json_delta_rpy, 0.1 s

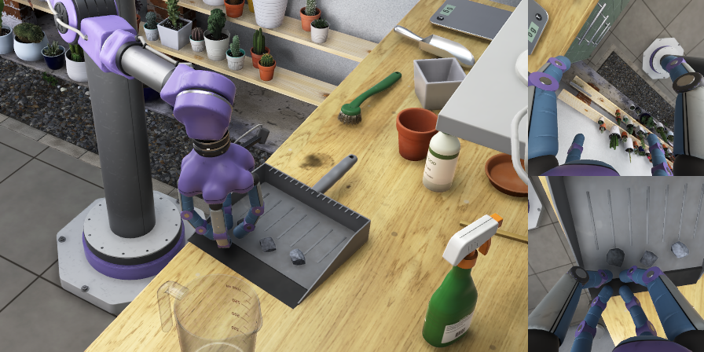R 766 -516 29, 11 3 -99, 55 -84 3, 24, tips 0 -22 179, 22 0 179, 0 22 179, -22 0 179. L 444 405 232, 0 0 -100, 0 -100 0, 195, tips 0 110 179, 110 0 179, 0 -110 179, -110 0 179. Camera 1351 -1296 970, -42 64 -64, 83 56 2

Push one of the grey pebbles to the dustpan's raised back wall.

{"right": {"position": {"x": -0.4, "y": -0.6, "z": -2.8}}}
